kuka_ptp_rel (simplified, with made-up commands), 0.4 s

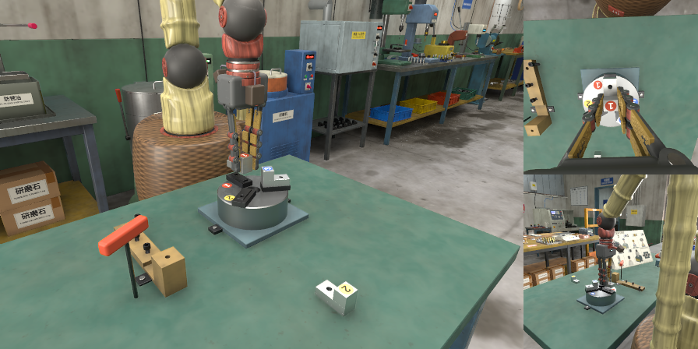R joints -10 -10 37 109 0 44 -14, 439 74 121, -1 0 -100, -41 91 0, 26. Torso joints 158. Camera 1087 -90 388, -87 28 -41, 30 96 2

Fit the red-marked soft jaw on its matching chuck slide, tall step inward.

PTP_REL {A1 0.16, A2 0.08, A3 0.49, A4 0.32, A5 0.26, A6 -1.16, A7 0.05}
GRIP(17.1)
